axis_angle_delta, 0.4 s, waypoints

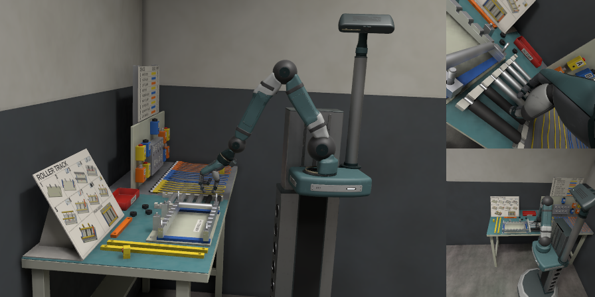R -34 -451 69, -5 1 -100, -16 -99 0, 13, tips 15 27 125, 15 66 125, 7 43 74. Base. Camera 1882 -541 628, -98 7 -19, 7 100 4

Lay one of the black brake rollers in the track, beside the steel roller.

position: 0.0 -0.2 -4.5; rotation: 0.27 0.20 0.94 0.1; gripper: 1.3; thumb: 0.0 0.0 0.0; index: 0.0 0.0 0.0; middle: 0.0 0.0 0.0
base: 0.0 0.0 0.0
